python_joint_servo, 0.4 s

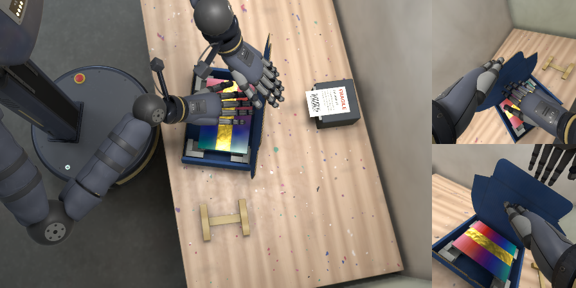R joints 28 43 -55 115 12 -55 62, 514 -114 186, 18 23 -96, 97 12 21, 30, tips 56 104 74, 27 143 97, 4 153 102, -18 145 98, -40 123 85. L joints 83 6 -87 79 64 -70 63, 563 -113 317, -22 -11 -97, -94 28 18, 29, tips 55 -104 74, 27 -143 97, 4 -153 102, -18 -145 97, -40 -123 85. Torso joints 859. Base. Camera 535 -454 1266, -1 21 -98, 100 6 1
right.servo_j([0.483, 0.746, -0.960, 2.008, 0.216, -0.968, 1.089])
right.gripper.move(0.030)
right.move_thumb(0.056, 0.104, 0.074)
right.move_index(0.027, 0.143, 0.097)
right.move_middle(0.004, 0.153, 0.102)
right.move_ring(-0.018, 0.145, 0.098)
right.move_little(-0.040, 0.123, 0.085)
left.servo_j([1.452, 0.109, -1.519, 1.377, 1.125, -1.215, 1.101])
left.gripper.move(0.029)
left.move_thumb(0.055, -0.104, 0.074)
left.move_index(0.027, -0.143, 0.097)
left.move_middle(0.004, -0.153, 0.102)
left.move_ring(-0.018, -0.145, 0.097)
left.move_little(-0.040, -0.123, 0.085)
torso.move(0.859)
base.move(0.000, 0.000, 0.000)

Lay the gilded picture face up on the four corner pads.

right.servo_j([0.501, 0.791, -1.016, 1.993, 0.153, -0.799, 0.945])
right.move_index(0.027, 0.143, 0.096)
right.move_ring(-0.017, 0.144, 0.098)
right.move_little(-0.040, 0.122, 0.086)
left.servo_j([1.451, 0.109, -1.519, 1.377, 1.122, -1.215, 1.106])
left.move_middle(0.004, -0.152, 0.103)
